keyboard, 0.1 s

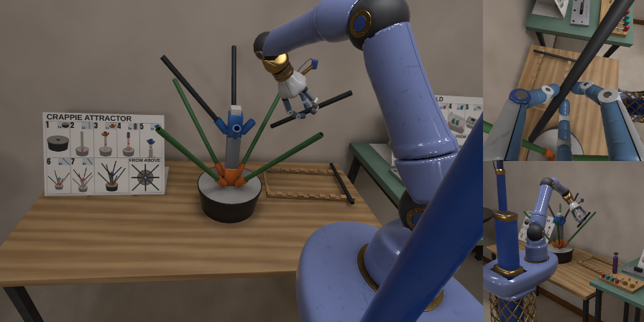R 240 321 842, 64 75 18, -11 32 -94, 21, tips 0 -15 146, 17 11 147, -16 11 147. Base. Camera 704, 5 53 84, 100 -8 0

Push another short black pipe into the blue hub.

> a13 r22 s7 k1 q5 l3 x15
